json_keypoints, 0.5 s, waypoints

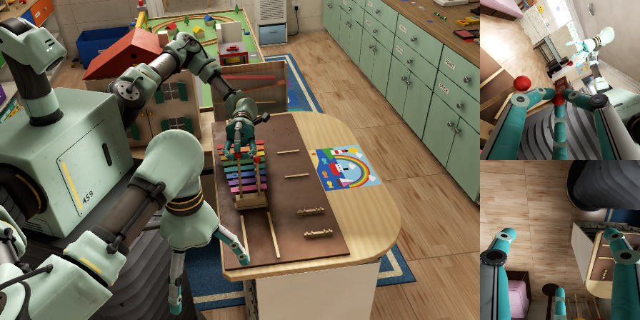R 427 -148 298, 0 0 -100, 0 100 0, 142, tips 0 -82 147, 71 41 147, -71 41 147. L 319 310 210, 28 -96 0, 0 0 100, 15, tips 0 14 146, 15 -9 146, -14 -8 146. Base. Camera 701 -541 863, -33 74 -59, 93 35 -7
{"right": {"points": [427.5, -147.7, 418.5, 427.3, -228.9, 298.5, 427.2, -66.8, 298.4], "thumb": [0.0, -81.8, 146.7], "index": [70.7, 40.8, 146.7], "middle": [-70.7, 40.8, 146.7]}, "left": {"points": [285.1, 425.2, 209.7, 319.2, 310.2, 227.5, 319.2, 310.1, 192.5], "thumb": [0.0, 13.6, 146.2], "index": [14.7, -8.7, 145.9], "middle": [-13.5, -8.2, 146.4]}, "base": [0.0, 0.0, 0.000]}

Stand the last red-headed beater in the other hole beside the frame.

{"right": {"points": [427.6, -147.9, 418.4, 427.4, -229.0, 298.4, 427.4, -66.9, 298.4]}, "left": {"points": [284.5, 424.1, 195.9, 318.5, 309.1, 206.8, 318.8, 309.0, 186.3], "thumb": [0.0, -1.0, 138.9], "index": [-4.5, 2.2, 133.6], "middle": [7.4, 2.4, 134.2]}}
